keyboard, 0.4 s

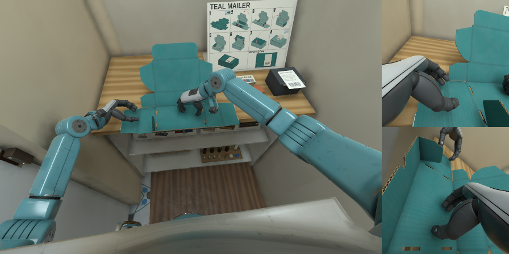R -3 538 434, 1 100 5, -94 0 33, 47, tips 16 16 124, 21 78 125, 4 78 125. L -229 513 408, 74 63 24, 33 -3 -94, 44, tips 15 -17 124, 21 -76 125, 4 -76 125. Base. Head -8 57. Camera 1395, 0 83 55, 100 0 0

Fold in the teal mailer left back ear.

R> z2 L> a23 w78 q9 j4
